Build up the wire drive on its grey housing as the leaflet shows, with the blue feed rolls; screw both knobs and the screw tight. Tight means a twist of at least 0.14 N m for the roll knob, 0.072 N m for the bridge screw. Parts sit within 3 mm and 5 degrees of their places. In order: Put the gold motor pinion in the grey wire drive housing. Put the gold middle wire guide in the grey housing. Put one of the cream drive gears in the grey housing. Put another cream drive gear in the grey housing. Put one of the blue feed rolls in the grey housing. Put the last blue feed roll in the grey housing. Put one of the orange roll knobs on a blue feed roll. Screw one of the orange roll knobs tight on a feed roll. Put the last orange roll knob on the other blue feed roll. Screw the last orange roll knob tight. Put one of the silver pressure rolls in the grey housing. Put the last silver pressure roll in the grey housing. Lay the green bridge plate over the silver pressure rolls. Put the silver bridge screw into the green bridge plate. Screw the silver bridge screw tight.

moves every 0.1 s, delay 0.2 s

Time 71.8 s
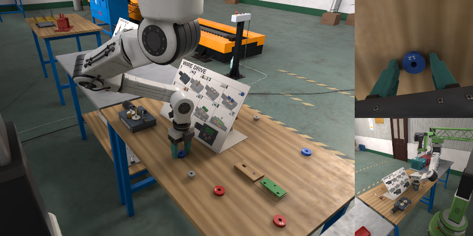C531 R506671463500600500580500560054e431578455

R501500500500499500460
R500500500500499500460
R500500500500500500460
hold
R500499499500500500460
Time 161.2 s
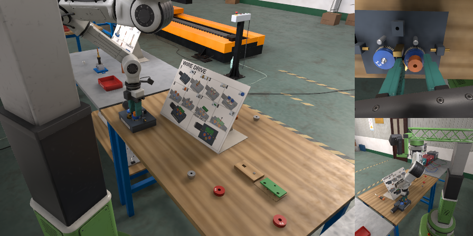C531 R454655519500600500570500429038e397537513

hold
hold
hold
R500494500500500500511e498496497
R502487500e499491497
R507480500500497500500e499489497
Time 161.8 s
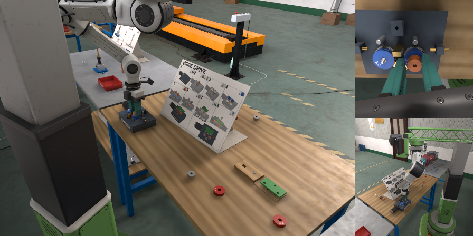C531 R454655519500600500570500429029e396536512

R515478499500493500500e500493500
R526480497500490500500e501508503
R538486497500488500500
R546492496500487500500
R548496496501487500500e516550523
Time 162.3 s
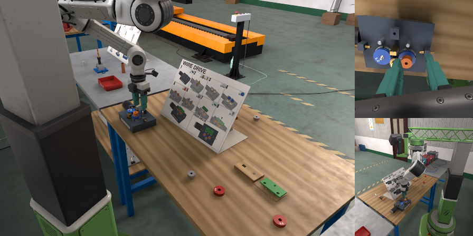C531 R465645518500600500579500439040e397538513

R547499496501487500500e521555522
R545501496500487500500e525555521
R538502497500488500500
R530503497500488500500
R521504498500490500500
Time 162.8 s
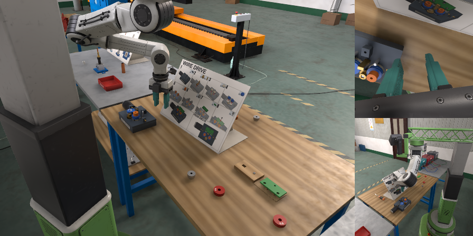C531 R488644516500600500591500460040e408565525

R513505498500493500500
R506503500
R502501500
R500500500
hold
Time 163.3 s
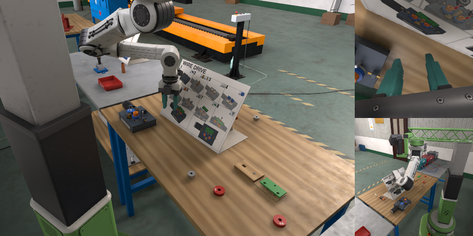C531 R495646515499600500595501470040e414574527

hold
B500505500
B501514500
B502524500
B502532500
B502539500
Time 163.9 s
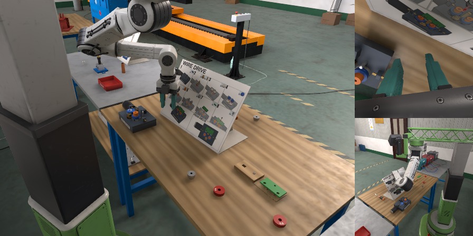C531 R490646519499600500595501470040e409574530

B503545500
B504548500
B504550500
B503550500
B503547500
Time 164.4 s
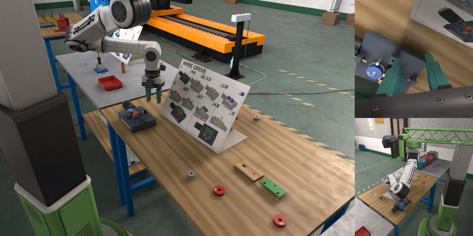C531 R470646534499600500595500469040e390573546

B503542500
B502535500
B502527500
B501518500
B500508500
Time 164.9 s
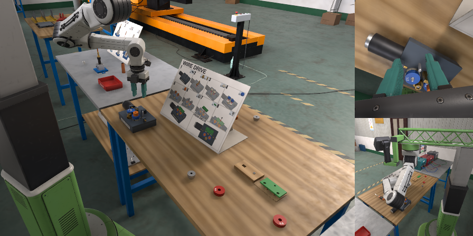C531 R454646547500600500595500469040e375573557

hold
hold
hold
hold
hold
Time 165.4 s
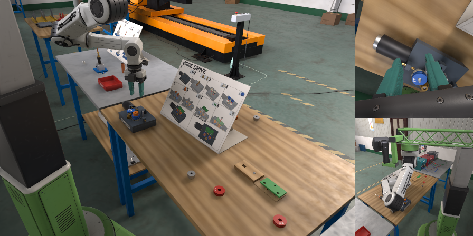C531 R452646549500600500595500469040e371573560

R503498506500497500500
R507496514500494500500
R511495525500491500500
R515495534500489500500e511508509
R520496542500488500500
R525497547501488500500
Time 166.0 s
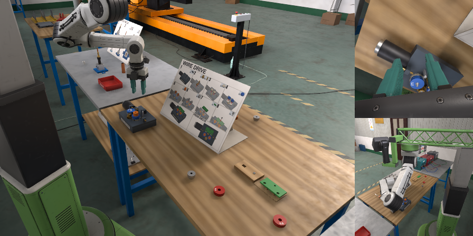C531 R456644557499600500598500479040e375575563

R527498549501488500500
R529498548500488499500
R531498547501488499500
R533498545501488500500
R537498542501488500500
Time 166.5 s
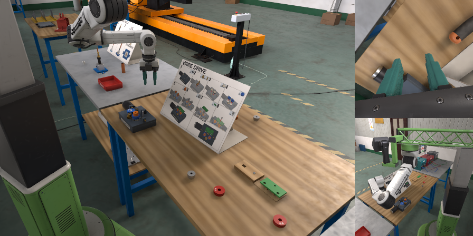C531 R470643582500600499600500502040e390579575

R541498539501488500500
R545498533501488500500
R549499525501489500500
R552499512501489499500
R553499499501488499500
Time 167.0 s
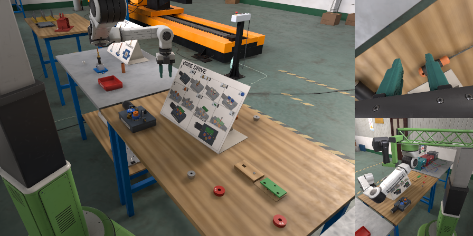C531 R492642602499600499597501524040e414581587

R552499486501488500500
R550500476501488500500
R546500468501488499500
R542500463501488499500
R539499460501488500500
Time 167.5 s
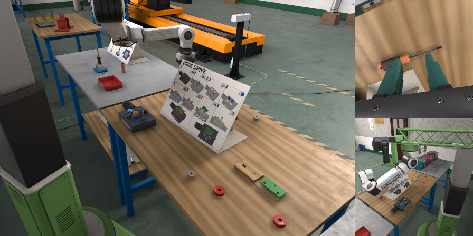C531 R519642596500600499590501545040e439584589

R537500458501488500500e538506493
R536500456500489499500e538505491
R535500456500489499500
R535500455500488500500
R535501454500488500500
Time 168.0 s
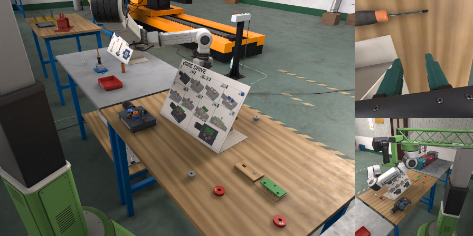C531 R539642574500600500578500563040e459588584

R535501455500488499500
R535501456500488499500
R536500459500488500500e541497479
R536500462500489500500e541494479
R534501469500489499500
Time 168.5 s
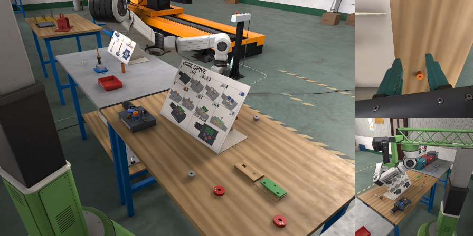C531 R558642550500600500562500579040e481589573

R529503477500489499500
R522503486500491499500
R515503493500493499500
R507502498
hold
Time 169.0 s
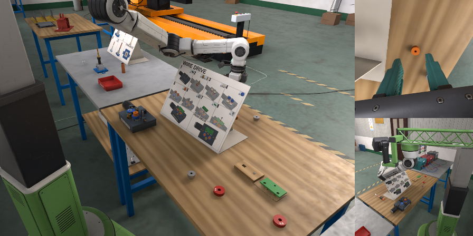C531 R573644537500600500545500589040e495587564

hold
hold
hold
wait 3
Re502494504
Re504485509
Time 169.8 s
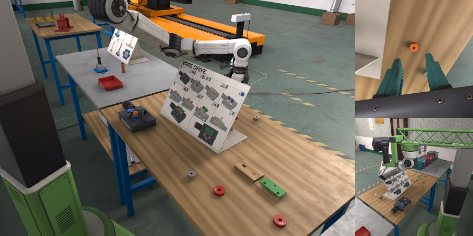C531 R574644537500600500544500590040e495588564

R500499502e505479512
Re506478512
Re507477511
Re507476509
Re507476508
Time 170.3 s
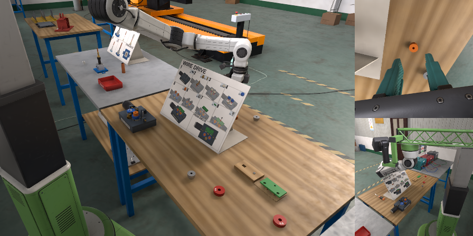C531 R574644537500600500544500590040e498577569

Re506483505
hold
hold
R499505499
R499511499
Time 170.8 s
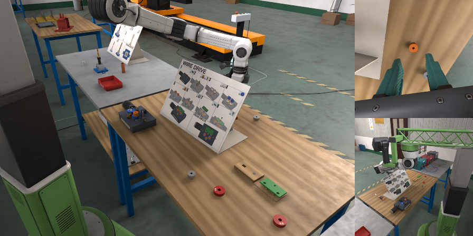C531 R574644537500600500544500590040e500570572

R499520499
R499526500
R499528500
R500526500
R500520500
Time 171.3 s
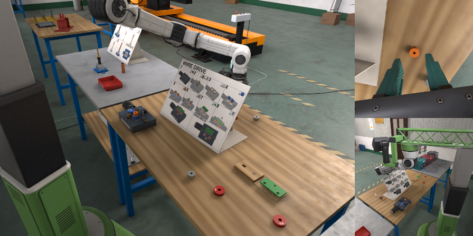C531 R573655537500600500544500590040e500576568

R500514500e502504495
Re502499498
hold
R500500500
hold
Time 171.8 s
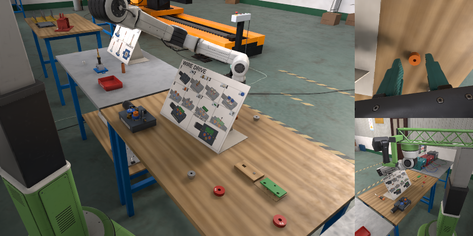C531 R574661536500600500544500590040e500578566

hold
R502504499500502501500
R504508498500504501500
R505510497500506500500
R504511497500505500500
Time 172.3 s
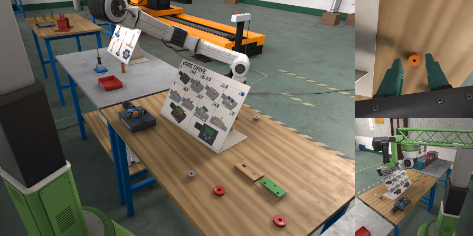C531 R574663536499600500546500589040e501579564

R503513498500503500500
R502514499
R500510500
R499506500
hold
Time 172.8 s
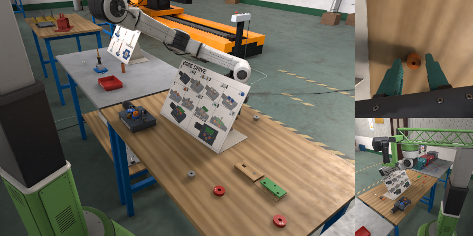C531 R576670535499600500551501586040e503582560

hold
R500500500500500500460
hold
hold
R500499500
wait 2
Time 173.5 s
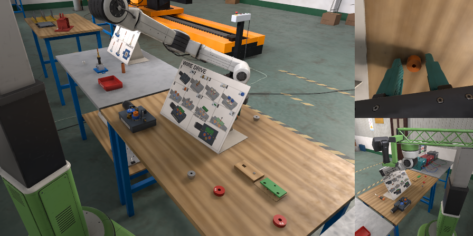C531 R576671535499600500551501586031e503582560

hold
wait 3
R500496500500498500500
R500491500500495500500
R500485501500489500500
R499481502500484500500
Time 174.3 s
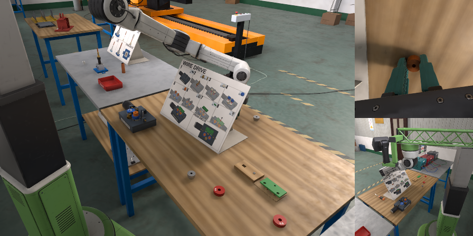C531 R576670535499600500549501587023e503581561

R498476504500482500500
R496473507500481500500e495488515
R494470513500481500500
R492469517500481500500
R490470521500481500500
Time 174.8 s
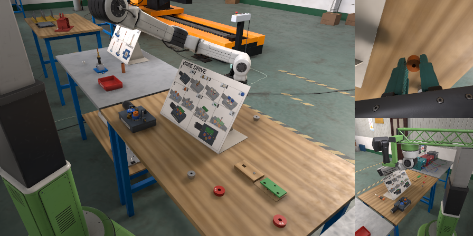C531 R575658538500600500520500598023e500577568

R488473523500481500500
R487476525500481500500
R486478527500481501500e483491518
R484481528500481501500e481491518
R482482528500481500500e479493518
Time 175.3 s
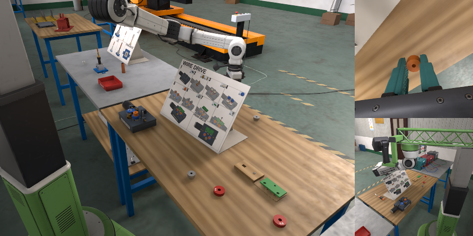C531 R569643550500600500485500599023e491572579

R480483528500481500500
R480485528500482500500
R479487527500482500500
R477488527500481501500
R474490526500481501500e473497512
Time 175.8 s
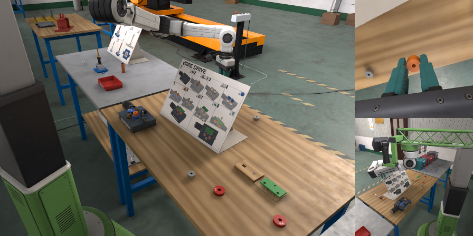C531 R560635564500600500455500589023e480570586

R473491525500481500500e471497512
R472491523500481500500
R470492521500481500500
R468493519500481500500
R467495517500481501500
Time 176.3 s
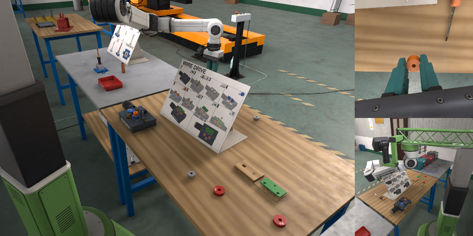C531 R545629579500600500424500565023e462570593

R465496513500482501500e466502504
R464497510500482500500e464502503
R463497506500481500500
R462498502500481501500
R462499498500481501500
